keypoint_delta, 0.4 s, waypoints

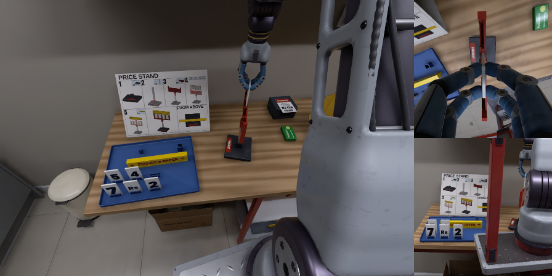R 154 372 610, 1 100 1, 98 -1 -18, 0, tips 18 -6 146, 18 8 146, -18 8 145, -18 -6 146. Base. Head -17 47. Camera 1505, 0 73 68, 100 0 0

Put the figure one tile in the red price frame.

R500509500t500526483i500462473m500463474r500535476 B500500500
